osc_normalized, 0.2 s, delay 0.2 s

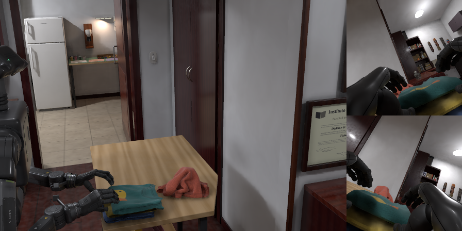R 349 -70 83, 75 34 -57, 61 -2 79, 47, tips 15 16 124, 21 77 125, 4 78 125, -13 78 122, -28 80 110. L 352 52 83, 71 -41 -57, -61 2 -79, 47, tips 15 -16 124, 21 -78 125, 4 -77 125, -12 -78 122, -27 -80 109. Base. Camera 227 -1369 834, 28 91 -30, 95 -30 -3

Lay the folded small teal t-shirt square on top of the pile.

[0.047, 0.001, -0.002, 0.000, 0.000, 0.000, 0.04, 0.000, 0.000, 0.000, 0.000, 0.000, 0.000, 0.000, 0.000, 0.000, 0.000, 0.000, 0.000, 0.000, 0.000, 0.000, 0.045, -0.002, -0.001, 0.000, 0.000, 0.000, 0.02, 0.000, 0.000, 0.000, 0.000, 0.000, 0.000, 0.000, 0.000, 0.000, 0.000, 0.000, 0.000, 0.000, 0.000, 0.000, 0.000, 0.000, 0.000]
